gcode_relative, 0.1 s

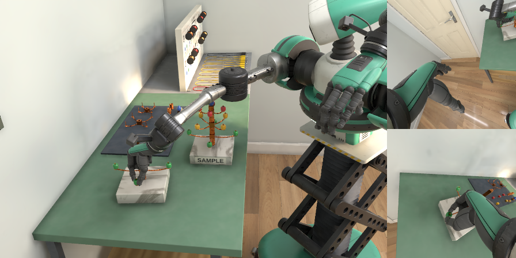R 734 -139 923, 24 5 -97, 19 -98 0, 5, tips 15 32 124, 16 59 126, 6 45 63, -11 42 56, -22 42 51. L 401 269 1187, 0 0 -100, -100 0 0, 96, tips 15 12 123, 21 -106 124, 4 -106 125, -13 -107 122, -28 -104 102. Base. Camera 995 698 1537, -43 -77 -47, -86 51 -6

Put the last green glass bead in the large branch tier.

T1 G91 G1 X-0.6 Y0.0 Z0.3 A0.0 B0.0 C0.0 S0.0
